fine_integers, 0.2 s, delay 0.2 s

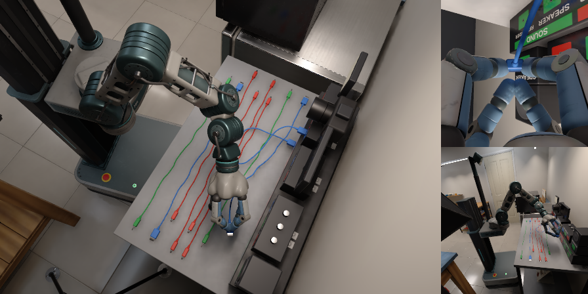R 591 -333 155, 28 -76 -59, 81 -15 57, 11, tips 0 -22 156, 23 0 156, 0 9 150, -9 0 150. Base. Camera 588 -470 1035, -9 37 -93, 96 27 2
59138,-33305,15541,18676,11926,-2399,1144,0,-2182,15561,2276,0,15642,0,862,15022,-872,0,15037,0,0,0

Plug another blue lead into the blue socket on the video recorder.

58497,-29729,16821,16701,14628,-768,0,0,420,14058,-1714,0,12747,0,-1534,13125,1522,0,13141,-5,0,-2
